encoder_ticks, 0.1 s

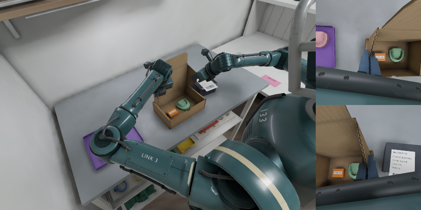R joints 72 40 -75 116 42 -80 63, 531 -112 162, 66 11 -74, 18 -98 1, 2. L joints 86 37 -80 103 69 -84 54, 531 121 182, 40 -8 -91, -19 -98 0, 2. Torso joints 428. Base. Camera 43 389 717, 59 -32 -74, -55 -83 -7
2872,2504,1196,3369,2522,1139,2768,2,3028,2470,1139,3224,2836,1089,2665,2,428,0,0,2048

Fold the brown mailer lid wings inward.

2857,2440,1177,3378,2423,1034,2912,0,3019,2445,1123,3265,2756,1052,2844,0,428,0,0,2048
